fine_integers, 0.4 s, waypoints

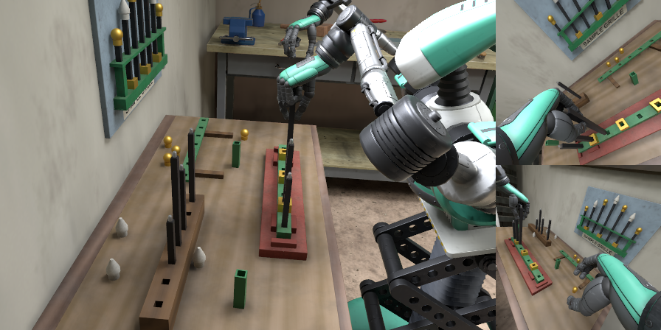R 426 -395 279, 2 42 -91, 84 49 24, 43, tips 15 18 124, 24 75 126, 6 76 125, -10 41 66, -21 39 60. L 453 47 263, 1 3 -100, -100 -4 -1, 1, tips 15 -36 124, 16 -58 126, 6 -45 63, -10 -43 56, -22 -42 51. Base. Camera 497 935 615, 5 -88 -48, -100 -8 5
42595,-39461,27894,-13842,-25402,-5737,4257,1493,1795,12404,2397,7550,12568,617,7554,12511,-973,4054,6592,-2121,3898,5954,45292,4679,26290,-22484,21561,205,82,1519,-3582,12411,1601,-5837,12564,637,-4490,6332,-1048,-4335,5557,-2212,-4200,5094,0,0,0

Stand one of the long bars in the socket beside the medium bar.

42646,-39441,27860,-13813,-25476,-5783,4286,1496,1780,12403,2395,7555,12566,616,7608,12507,-976,4062,6543,-2097,3891,5957,45205,4577,24091,-22548,21645,157,0,1607,-4450,12154,1722,-4991,12299,634,-4487,6317,-1071,-4369,5530,-2172,-4196,5099,36,4,0
